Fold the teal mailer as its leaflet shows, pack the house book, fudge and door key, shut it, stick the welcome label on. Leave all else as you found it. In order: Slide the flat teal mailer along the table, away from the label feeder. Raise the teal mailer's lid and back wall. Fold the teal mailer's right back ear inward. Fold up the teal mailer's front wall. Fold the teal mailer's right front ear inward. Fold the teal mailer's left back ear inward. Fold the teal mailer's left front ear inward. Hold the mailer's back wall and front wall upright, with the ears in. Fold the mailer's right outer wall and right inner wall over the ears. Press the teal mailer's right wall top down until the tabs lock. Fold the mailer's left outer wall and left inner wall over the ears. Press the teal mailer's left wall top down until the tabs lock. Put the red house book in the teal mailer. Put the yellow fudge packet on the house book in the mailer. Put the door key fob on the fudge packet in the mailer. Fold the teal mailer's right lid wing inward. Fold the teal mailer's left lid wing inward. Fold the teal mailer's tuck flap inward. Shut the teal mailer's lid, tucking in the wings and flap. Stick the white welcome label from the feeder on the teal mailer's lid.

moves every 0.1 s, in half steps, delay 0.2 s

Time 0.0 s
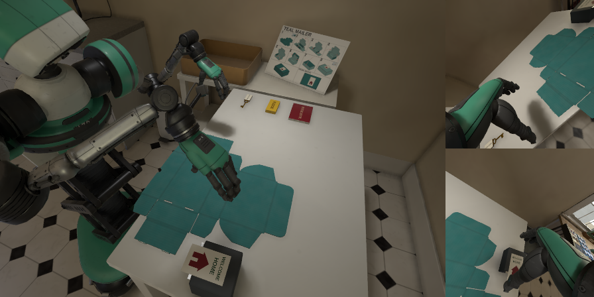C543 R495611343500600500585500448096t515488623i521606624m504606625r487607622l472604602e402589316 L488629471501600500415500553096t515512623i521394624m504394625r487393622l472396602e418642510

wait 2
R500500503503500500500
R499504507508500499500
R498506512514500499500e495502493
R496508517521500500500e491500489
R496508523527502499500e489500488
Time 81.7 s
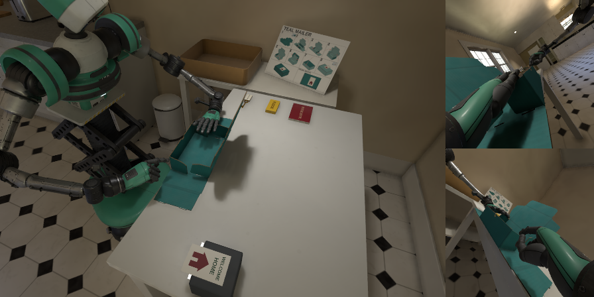C543 R442670394553573542563432538000t533578594i528610622m505541564r491538558l478538555e320638378 L478680460480574436510566574030t555396574i527356597m504347601r482355598l460378585e435640561

R603496498501510498500 Lt507504502
R608498512502512501500
R593500520502514501500 Lt504503503
R568504518500512500500 Lt504503503l500500501
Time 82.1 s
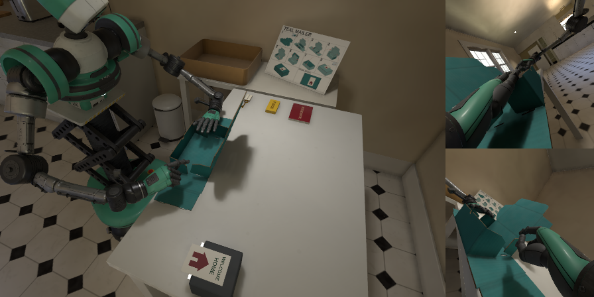C543 R463667391558568545560427533000t533578594i528610622m505541564r491538558l478538555e340645379 L478680460480574436510566574030t556396574i527356597m504347601r482355598l460379587e435640561

R537518512500508500500
R515534504 Lt503504503l499500500
R499538502e498510509 Ll499499499
R493526502500502500500e490504502 Lt503503503l499499498
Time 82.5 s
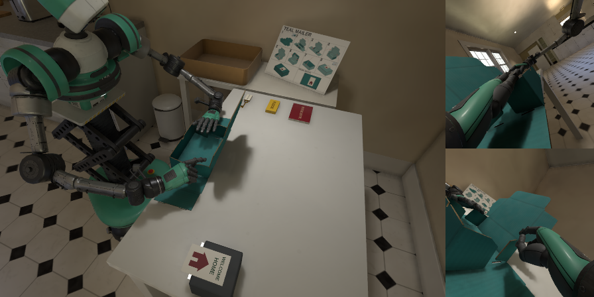C543 R475669394560568542563427528000t533578594i528610622m505541564r491538558l478538555e352647382 L478680460480574436510566574030t557396574i527356597m504347601r482355598l461378587e435640562

R489514504e486502501 Lt503503503l499499499
R486510504i501500500 Lt503503503
R486510504i501500500 L496518502500500503500t503503502
R486510504i500498500 L494518500500500506500
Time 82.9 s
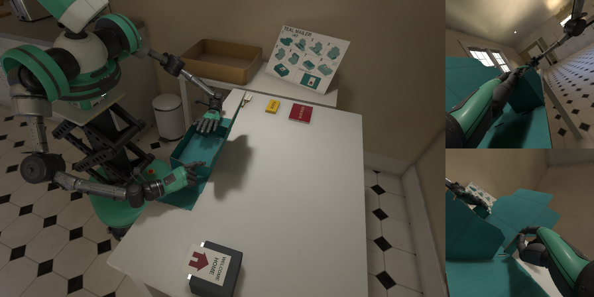C543 R473673395561568542563427527000t533578594i528611621m505541564r491538558l478538555e351648384 L478680460480574436510566574030t555396575i527356597m504347601r482355598l460376584e435640561

R489508504 L494518500500500506500
R489508504i500497501 L494518500500500506500t506504502
R493506502i500496501 L493518502500500506500t507504502
L494518500500500506500t507504502
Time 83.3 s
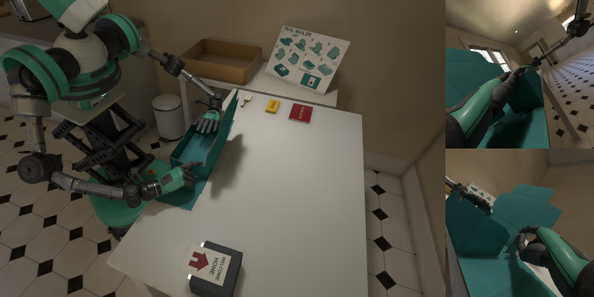C543 R471675395561568542563427527000t532578594i529613620m505541564r491538558l478538555e348649384 L478680460478574437508566575030t555396574i527356597m504347601r482355598l460376584e435640561

Rt500499500i499495502 Lt507504502
Ri499496502
Lt502503502l498501501
Ri499495502
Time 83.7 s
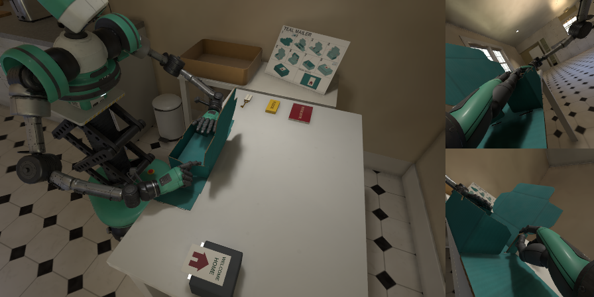C543 R470675396561568542563427527000t532578594i529612620m505541564r491538558l478538555e347649384 L477680460476574437506566575032t559398574i527356597m504347601r482355598l461376584e435640561

Ri499494502 Lt501502502
R500508500t501500501i499494503 L499518502t500501503
R499512502 Lt498500503
R496516502t501501500i499494503 L499516502t497500503
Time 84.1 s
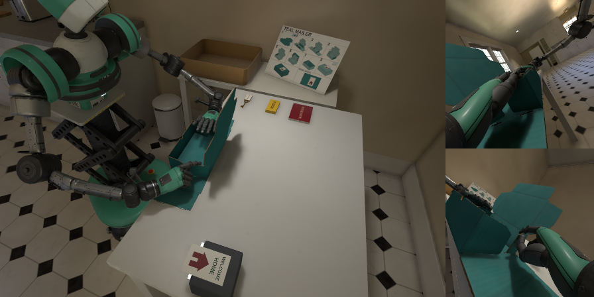C543 R470675396561568542563427527000t532577594i529611620m505541564r491538558l478538555e347649384 L477680460476574437506566575031t557397574i527356597m504347601r482355598l460376584e435640561

R493516502i498493503 L498514499t496500502
R493514502 L498514499500500503500t498501502
R493512502 L498512499
R493510502i497492503 L498512499500500503500l499501500
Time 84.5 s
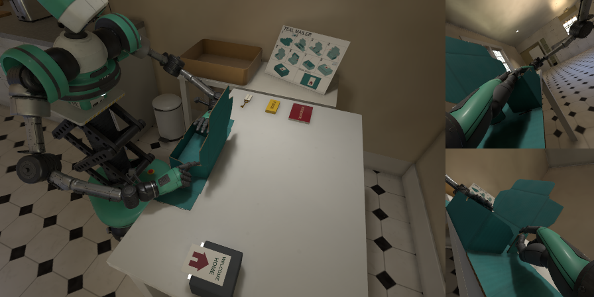C543 R468676396561567542562427527000t533578595i530613620m505541564r491538558l478538555e346650385 L477680460476574437506566575029t551395575i527356597m504347601r482355598l459377585e435640562

R493508502499502502500 L497512500500502503500l500501500
R489508504499504502500i497492503 L496512502500504503500t501501502l500501501
R485508506499506502500t499500501i498491503 L495512503502506501500t500501502l501500500
R482506506500508503500i499491503 L493510502502506501500l502501501
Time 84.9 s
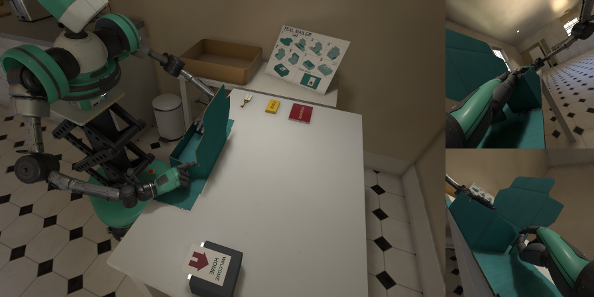C543 R467677397561567541562426527000t533578594i528612621m505541564r491538558l478538555e344651386 L477681460474573437505566575029t551395575i527356597m504347601r482355598l459378585e435640561

R482502506500508503500i499492502 L493512502502506501500t499501501l502500500
R485498506500506500500t500499500i501502499 L493512502t501502501l501501501
R489500504500504500500i502506498 L493510502500504500500t502501501
R495502503500502500500i501507498 L493510502t502501502
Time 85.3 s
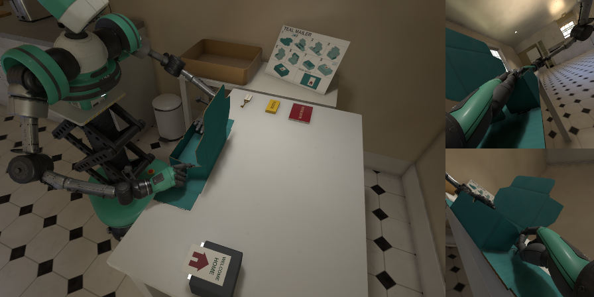C543 R463678398562568538564427524000t532579595i527602624m505541564r491538558l478538555e338651386 L476681461470573439507565575028t548394575i527356597m504347601r482355598l461378585e436640560

Ri501504499 Ll500500501
Lt502502501
hold
Lt503502501l500499500
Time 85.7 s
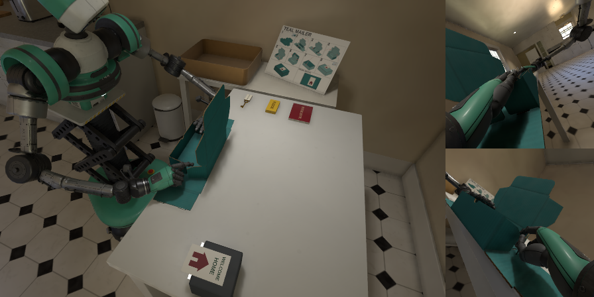C543 R462678398563568537565427523000t532578595i529610622m505541564r491538558l478538555e336651386 L476681461469573439507565575028t549394575i527356597m504347601r482355598l461378586e436640560

Lt503501502
Lt502501502l500499499
R500494500 Ll499499499
R498470499 Lt501501501
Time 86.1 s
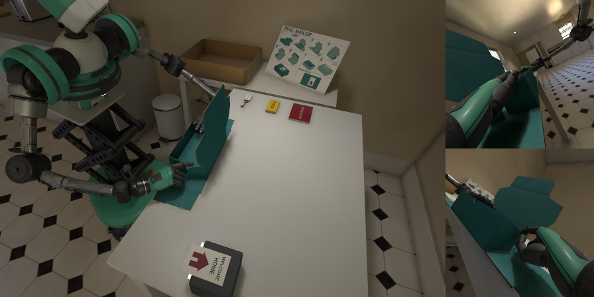C543 R462678398563568537565427523000t532578595i529610622m505541564r491538558l478538555e336651386 L476681461470574439508565575028t551395575i527356597m504347601r482355598l460376585e436640560

R496448492497500503500e490466463
R496446465489496509500e496442439
R497458435482494519500 Lt502502501
R502468410478494526500 L497512500
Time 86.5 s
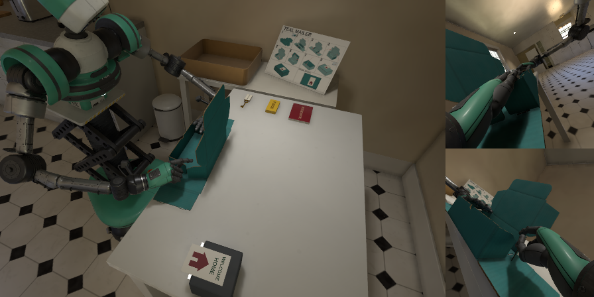C543 R461671397562569537566429524000t532578595i529610622m505541564r491538558l478538555e335648383 L476681461470574439508565575028t550394574i527356597m504347601r482355598l460375583e436640560

R507474404478496529500 Lt504502501l500502502
R514484412480502530500 Lt503502501
R518494426483510533500 Ll500501501
R524506437482514534500 Lt501501502l501502502
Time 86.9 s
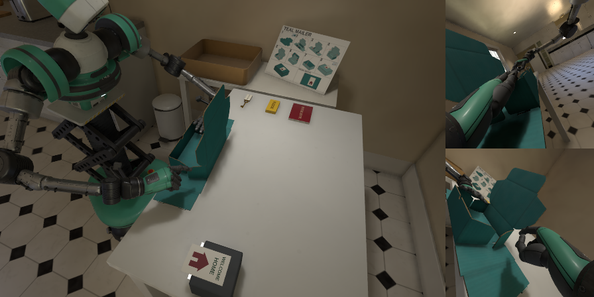C543 R461666379547584527576446536000t532578595i529610622m505541564r491538558l478538555e339634370 L476681461470574439508565575028t551395574i527356597m504347601r482355598l460376584e436640560

R526514444482516534500
R522520458482516534500 Lt500501502
R516528472483514533500 Lt500502502l500501501
R509544486489510522500 Lt501502502l500501501
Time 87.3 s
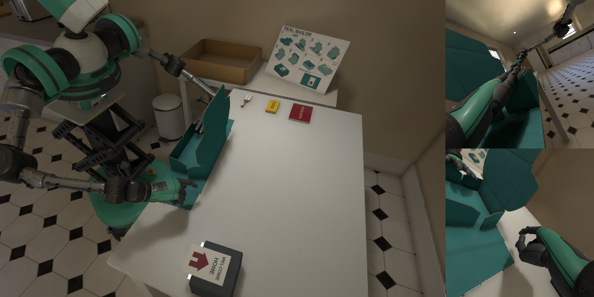C543 R465668366527595513589470534000t532578595i529610622m505541564r491538558l478538555e348626366 L476681461469574440508565575028t551394574i527356597m504347601r482355598l461378586e436640560

R501556496 Lt502502502
R495558503 Lt502501502
R492546504497500500500
R488526505 Ll499501501
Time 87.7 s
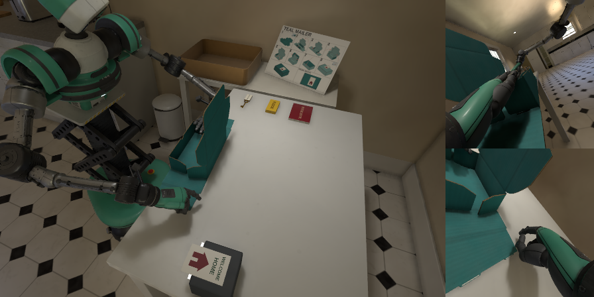C543 R466677363515599505594484530000t532578595i529610622m505541564r491538558l478538555e355625367 L476681461469573439507565575028t549394574i527356597m504347601r482355598l461379586e436640560

R485508506 Lt502502502
R483502504
R485502503
R482502503
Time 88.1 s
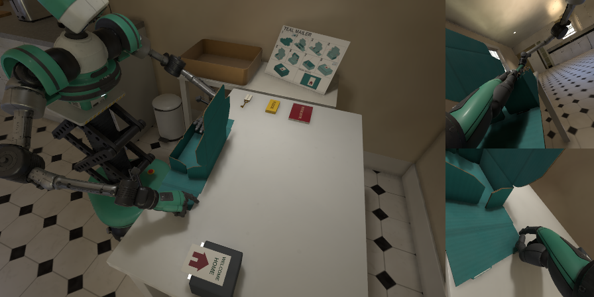C543 R463682364515599504594484530000t532578595i529610621m505541564r491538558l478538555e353627367 L476681461470573439508565575028t549394574i527356597m504347601r482355598l460379586e436640560

R477500502 Ll500499500
R475500502i500499500e475486489
R476500503 Ll500499499
R480502502 Lt501502502l500501501
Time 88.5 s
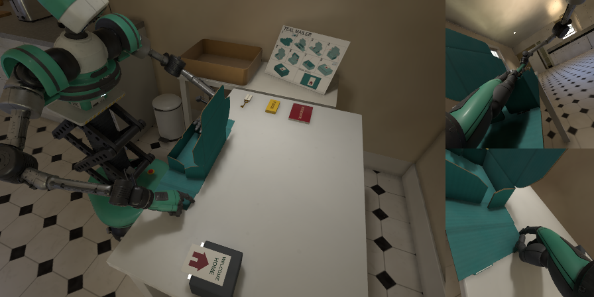C543 R459682365515599504594484530000t532578595i529611621m505541564r491538558l478538555e348626366 L476681461470573439508565575028t550394574i527356597m504347601r482355598l460377585e436640560

R489496501i500498500 L497512500499500502500
R500480497 Lt501501502l499500499
R505460497501500498500i501498501 Lt501501502
R500446500502498494500i501500500
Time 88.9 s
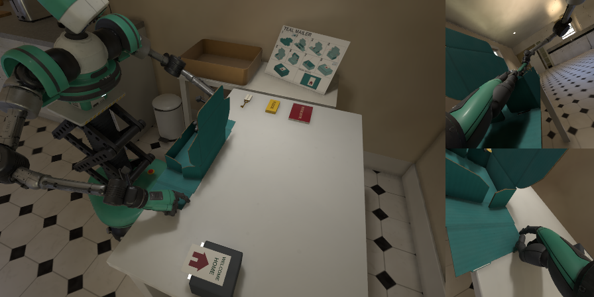C543 R455681365515599504594484530000t532578595i528610621m505541564r491538558l478538555e344624365 L475681461469573439508566575029t549395574i527356597m504347601r482355598l460377585e436640560

R482448506505496488500 Lt502502502l500500501
R460470511508494478500i500501500 L498510499l500499500
R443494512512494471500 L501510498l500501502
R436510511512494471500 L503512497l500501501
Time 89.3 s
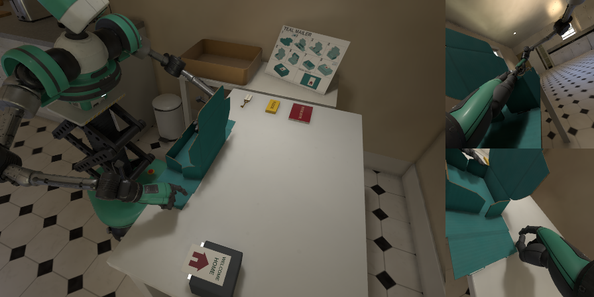C543 R454671366521598507592478531000t532578595i529609621m505541564r491538558l478538555e341621364 L476681461469573439508566575028t549395575i527356597m504347601r482355598l460376583e436640560

R437514513511494475500 L504512498t501501501
R440514512508496478500e442472506 L504512498l500501501
R457512508506498484500e459478505
R479506500 Lt500500501l498501501
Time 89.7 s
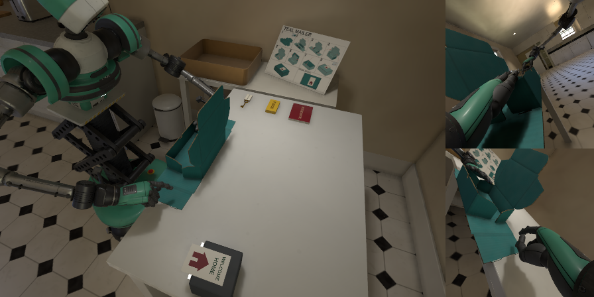C543 R441672368539591515585458532000t532578595i529610621m505541564r491538558l478538555e326616364 L476680461470573439509566575029t551395575i527356597m504347601r482355598l461377585e436640559

Lt500499500l498500500
R503500500 Ll498500499
Lt499500500
Lt498500500l498501499
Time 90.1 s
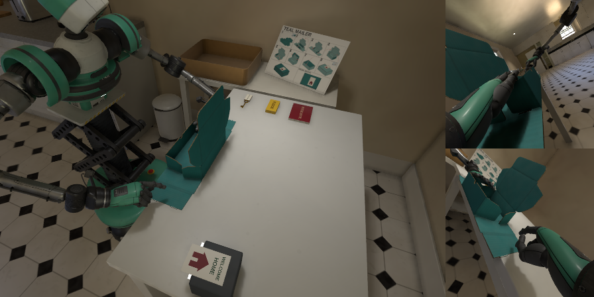C543 R437673369544588516582453532000t532578595i529610621m505541564r491538558l478538555e320613365 L476681461470573439509566575029t553395575i527356597m504347601r482355598l461377585e436640559

Ll498501499
L503512500500500500500t501501501l498500498
L504512498500500494500t503502501l498500497
Ll498499496
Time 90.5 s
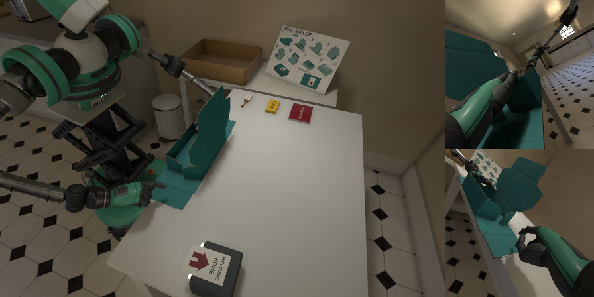C543 R437673369544588517582453532000t532578595i529610621m505541564r491538558l478538555e320613365 L477680461471573439509566574028t550394574i527356597m504347601r482355598l460377586e437640559

L500512500500500500500l499498495
Lt501501502l500497494
Ll501500499
L497510500t499501502l501501502
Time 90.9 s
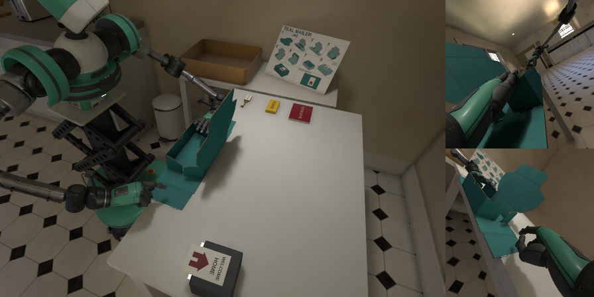C543 R437673369544588517582453532000t532578595i529610621m505541564r491538558l478538555e320613364 L478681460473574438511566574029t552395573i527356597m504347601r482355598l458376581e437640559

hold
R516502506502494501500 Lt499501502l501501503
R547502519499484504500e542554506 Lt500501503
R574502530499478507500e572578511 Ll501501503
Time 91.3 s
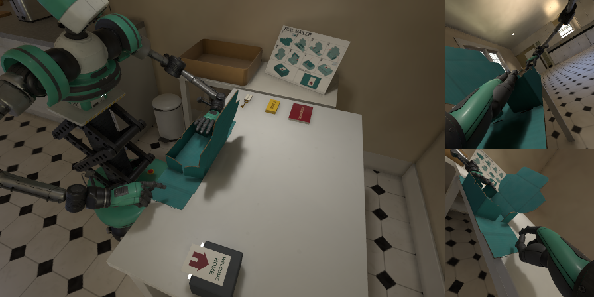C543 R437673369544588517582453532000t532578595i529610621m505541564r491538558l478538555e320613365 L477681460473574438511566574028t550394573i527356597m504347601r482355598l459376581e437640559

R581504537497474510500e591572513
R579504540498470512500 Lt499502502
R566498540497470510500 Lt500502502l500502502
R550496540498474509500 Ll499502502
